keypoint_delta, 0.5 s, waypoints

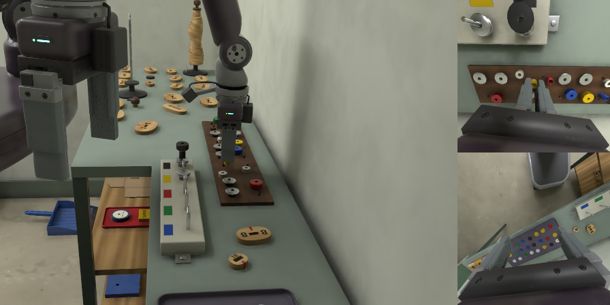R -136 178 423, 0 100 0, 20 0 98, 94. L 19 396 925, 0 100 0, 4 0 100, 13. Base. Camera 442, 2 39 92, 100 -5 0

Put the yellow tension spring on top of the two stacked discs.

R499500499501500501501500501 L441446440497500496503500505 B500500500
